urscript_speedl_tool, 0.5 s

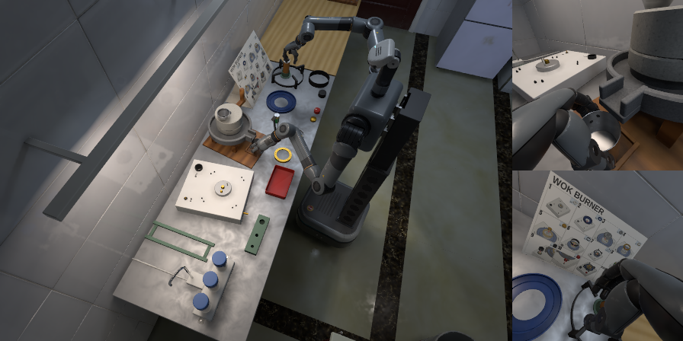R 210 1220 1547, 13 99 -9, -80 15 58, 35, tips 17 21 123, 26 73 125, 6 73 125, -13 40 67. L 9 1405 1052, -31 86 41, 76 -3 64, 63, tips 16 -7 124, 27 -86 125, 6 -87 125, -14 -42 56. Base. Camera 2293, 0 85 53, 100 0 0

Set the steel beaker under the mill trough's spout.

speedl(in_tool([0.000, 0.000, 0.000, 0.00, 0.00, 0.00]), a=5) # right
rq_move(160) # right
set_thumb([0.000, 0.000, 0.000]) # right
set_index([0.000, 0.000, 0.000]) # right
set_middle([0.000, 0.000, 0.000]) # right
set_ring([0.000, 0.000, 0.000]) # right
speedl(in_tool([0.018, -0.010, 0.021, 0.00, 0.00, 0.00]), a=5) # left
rq_move(126) # left
set_thumb([0.003, 0.000, 0.000]) # left
set_index([0.000, 0.000, 0.000]) # left
set_middle([0.000, 0.000, 0.000]) # left
set_ring([0.000, 0.000, 0.000]) # left
set_base([0.000, 0.000, 0.000])
